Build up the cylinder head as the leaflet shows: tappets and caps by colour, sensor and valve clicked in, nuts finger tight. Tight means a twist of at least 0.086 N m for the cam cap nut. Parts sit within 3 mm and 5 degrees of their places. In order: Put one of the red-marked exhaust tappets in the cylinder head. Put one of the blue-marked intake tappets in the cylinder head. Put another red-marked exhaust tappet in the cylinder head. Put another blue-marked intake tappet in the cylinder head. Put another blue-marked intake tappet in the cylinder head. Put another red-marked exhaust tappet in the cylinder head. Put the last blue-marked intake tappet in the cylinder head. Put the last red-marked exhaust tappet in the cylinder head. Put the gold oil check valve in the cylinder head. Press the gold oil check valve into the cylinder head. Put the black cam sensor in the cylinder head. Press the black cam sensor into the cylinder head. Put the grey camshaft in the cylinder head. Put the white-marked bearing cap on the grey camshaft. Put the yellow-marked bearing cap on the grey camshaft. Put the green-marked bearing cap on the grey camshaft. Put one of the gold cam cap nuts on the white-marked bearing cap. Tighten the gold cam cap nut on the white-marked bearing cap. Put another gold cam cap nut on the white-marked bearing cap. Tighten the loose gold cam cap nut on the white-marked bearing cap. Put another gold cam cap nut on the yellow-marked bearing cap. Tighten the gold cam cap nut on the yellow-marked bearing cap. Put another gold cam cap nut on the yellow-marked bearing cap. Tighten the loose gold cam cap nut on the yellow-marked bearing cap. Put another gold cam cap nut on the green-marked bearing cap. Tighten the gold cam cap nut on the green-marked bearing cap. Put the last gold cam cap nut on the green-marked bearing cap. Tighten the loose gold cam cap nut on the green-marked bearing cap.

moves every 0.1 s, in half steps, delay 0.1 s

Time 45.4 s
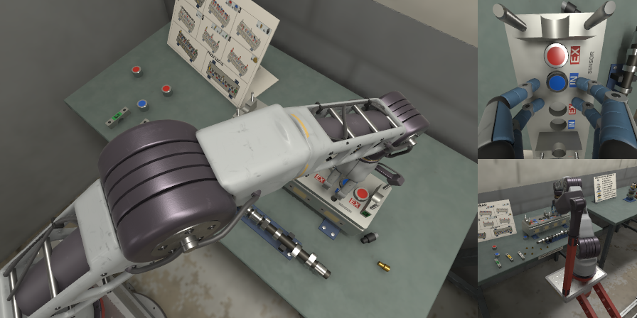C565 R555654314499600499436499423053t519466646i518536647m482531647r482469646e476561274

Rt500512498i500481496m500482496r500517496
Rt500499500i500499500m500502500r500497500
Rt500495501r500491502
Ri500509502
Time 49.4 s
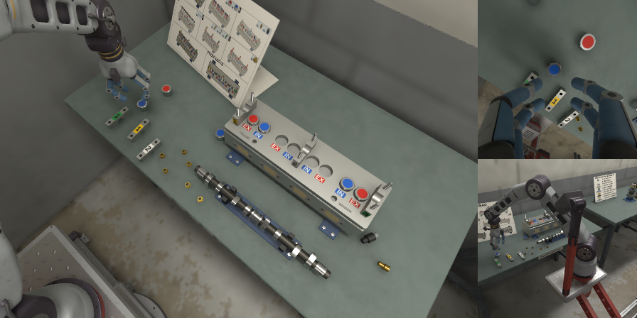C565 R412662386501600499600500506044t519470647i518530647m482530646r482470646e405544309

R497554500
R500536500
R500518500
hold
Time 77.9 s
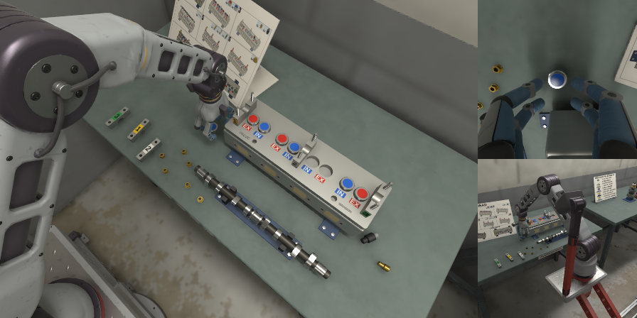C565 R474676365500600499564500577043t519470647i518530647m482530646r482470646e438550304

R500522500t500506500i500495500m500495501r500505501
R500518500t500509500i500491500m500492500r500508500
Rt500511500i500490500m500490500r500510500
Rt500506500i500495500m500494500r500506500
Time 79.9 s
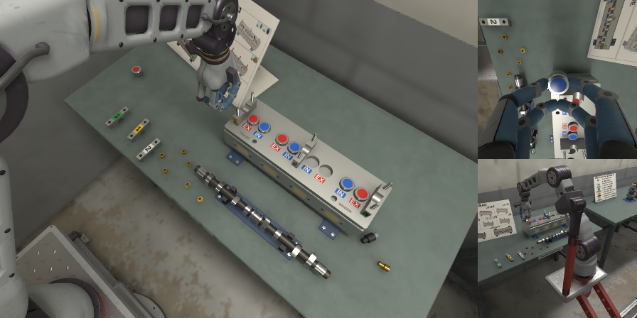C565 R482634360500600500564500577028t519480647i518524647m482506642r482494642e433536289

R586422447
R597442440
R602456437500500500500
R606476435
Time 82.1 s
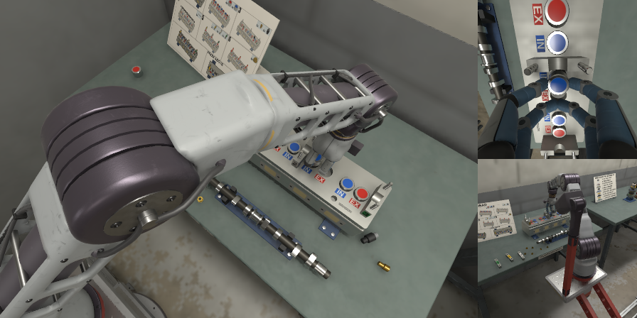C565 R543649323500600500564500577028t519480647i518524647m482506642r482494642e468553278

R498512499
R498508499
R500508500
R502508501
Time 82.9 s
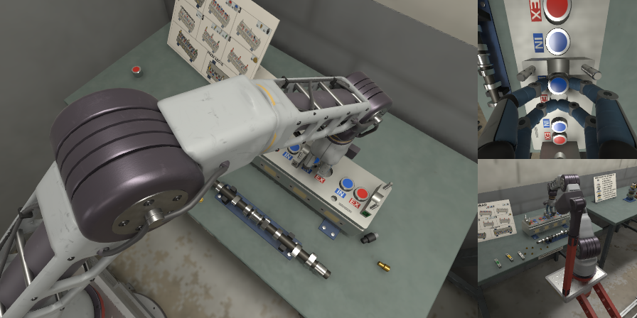C565 R543653323500600500564500577028t519480647i518524647m482506642r482494642e469554278

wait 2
R500500500
hold
Rt500514495i500478493m500493497r500507497
Rt500505499i500492498m500498499r500502499
Rt500499500i500501500m500501500r500499500
hold
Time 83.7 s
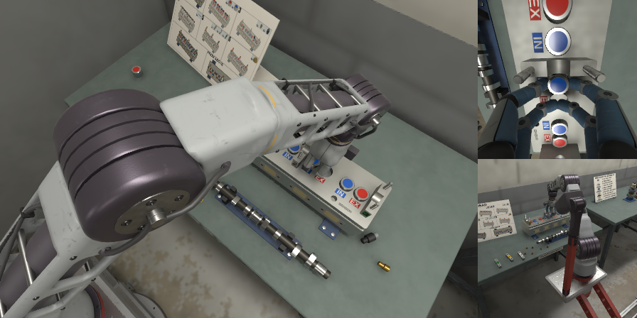C565 R543654323500600500564500577029t519479647i518524647m482506642r482494642e469555279

Rt500499500
Ri500501500m500501500r500499500
Rt500497500i500503500m500503500r500497500
Rt500493499i500506500m500511502r500489502
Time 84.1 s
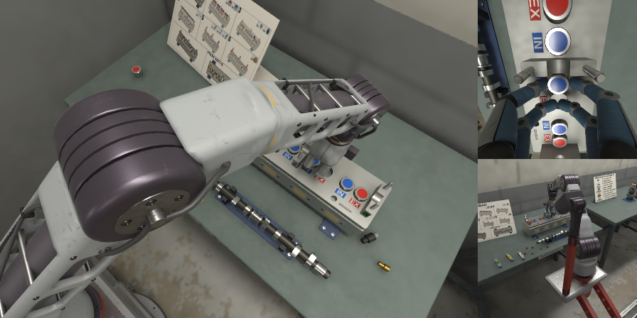C565 R543654323500600500564500577032t519478647i518526647m482508642r482492642e469555279

Rt500489499i500510499m500518503r500482503
Rt500492499i500511499m500519503r500481503
Rt500497500m500514502r500486502
Ri500501500
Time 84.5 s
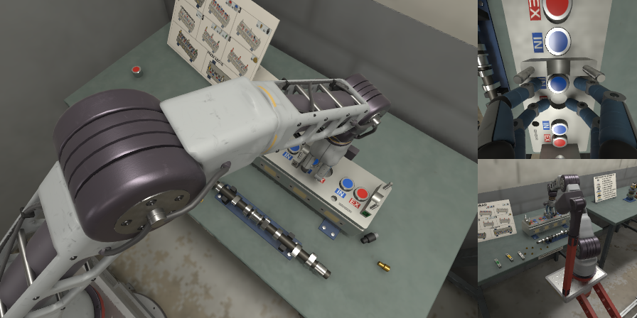C565 R543654323500600500564500577052t519468646i518535646m482523645r482477645e469555279

Ri500497500m500504501r500496501
Ri500496500
Ri500496500
Ri500496500
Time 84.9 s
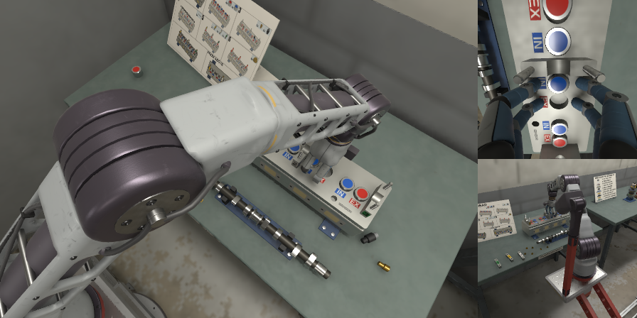C565 R543654323500600500564500577052t519468647i518536646m482531646r482469646e469555279

hold
R500498500
R500486500
R500468500t500502500i500499500m500499500r500501500
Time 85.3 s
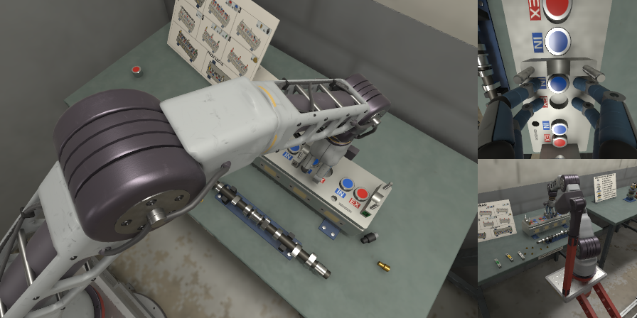C565 R543654323500600500564500577048t519468647i518532646m482532646r482469646e469555279

R496444502i500497500m500497500r500503500
R491428508t500508499i500489498m500488498r500512498
R475420518t500501500i500499500m500499500r500501500
R459424531
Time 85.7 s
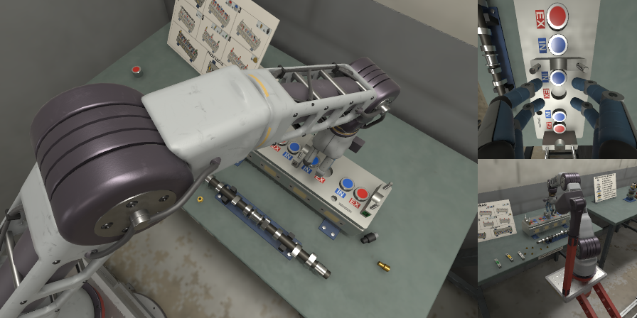C565 R542643324500600500564500577041t519471646i518528646m482528646r482473646e466551277

R437430547i500504501
R421442559
R407454568
R404464571r500499500
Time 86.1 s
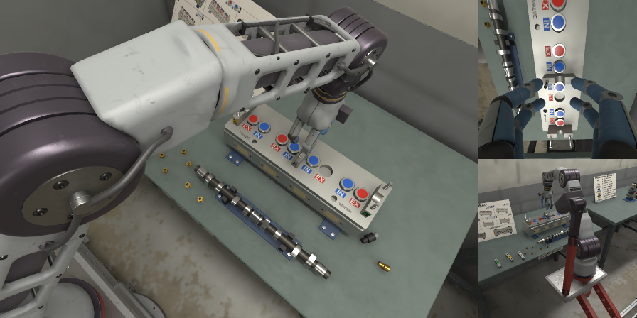C565 R530629333500600500564500577043t519470646i518530646m482529646r482471646e456543279

R401472574
R401478574
R399484574
R399488574
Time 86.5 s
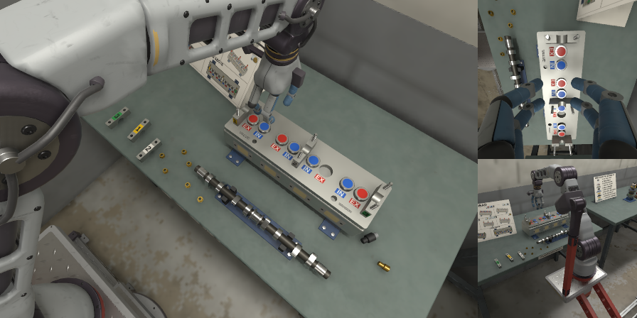C565 R509622348500600500564500577043t519470646i518530646m482529646r482470646e445538283

R400492576
R400494576
R400498576
R399502574
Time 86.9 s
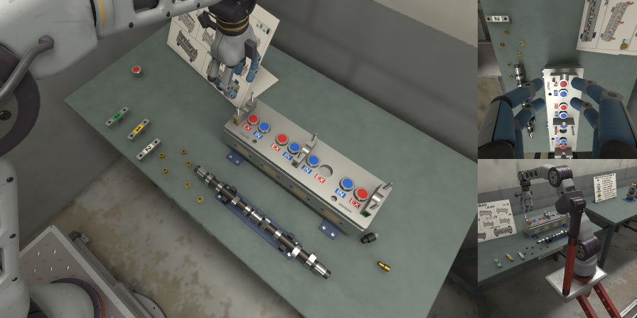C565 R487620363500600500564500577043t519470646i518530646m482529646r482470646e435536289

R400506576
R400508576
R400512576
R399514574
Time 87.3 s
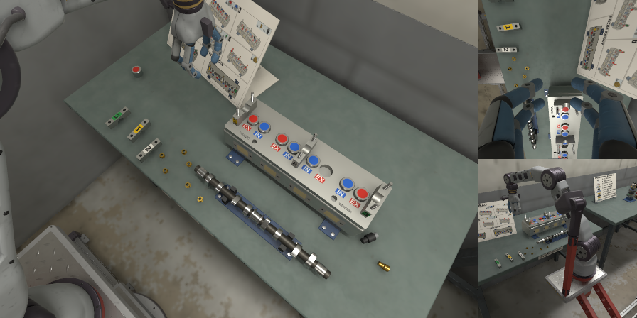C565 R466621379500600500564500577043t519470646i518530646m482529646r482470646e427538297

R399520574
R401522574
R401526574
R403532572
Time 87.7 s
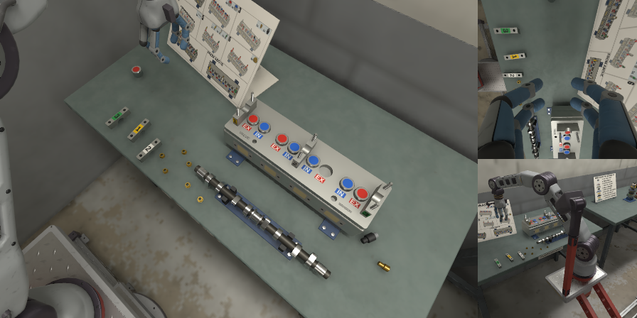C565 R445625395500600499564500577043t519470646i518530646m482529646r482470646e419544307

R406540572
R407544571
R408554569
R414564566
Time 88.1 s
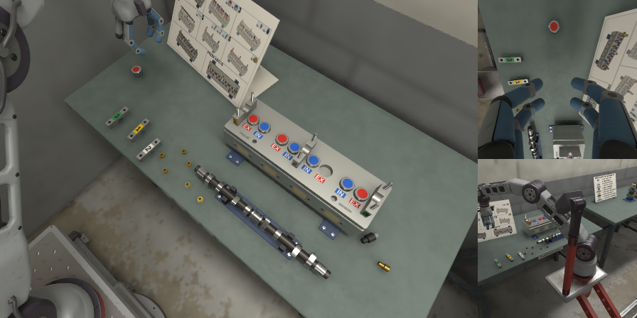C565 R424633410500600499564500577043t519470646i518530646m482529646r482470646e410555318

R423578558
R433588548
R451598537
R467600527
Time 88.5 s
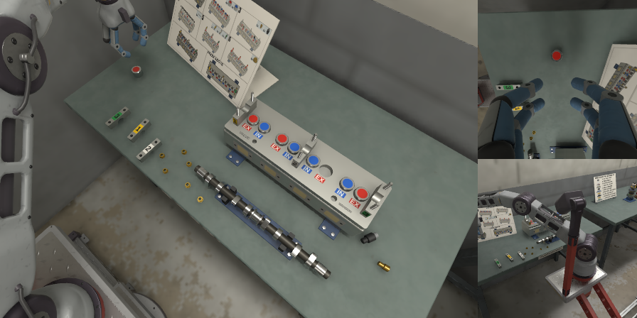C565 R407648422500600499564500577043t519470646i518530646m482529646r482470646e403571330

R483590514
R492574506
R499554502
R499536502
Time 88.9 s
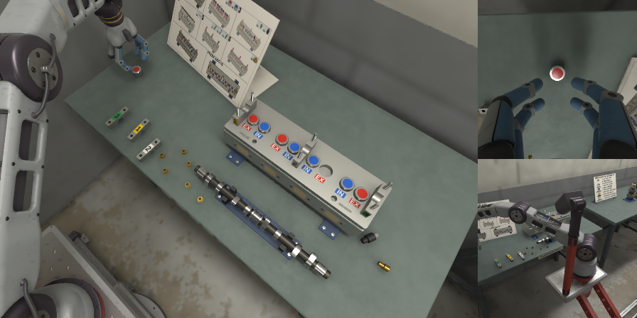C565 R403667426500600500564500577043t519470646i518530646m482529646r482470646e400582335

R500518500
R500506500
hold
hold
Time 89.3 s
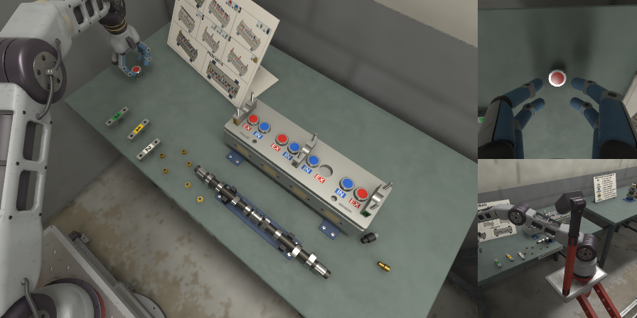C565 R403672426500600500564500577043t519470646i518530646m482529646r482470646e400584335

R500510500
R500522500
R500530500
R500528500t500501500i500499500m500499500r500501500
R500524500t500505500i500495500m500495500r500505500
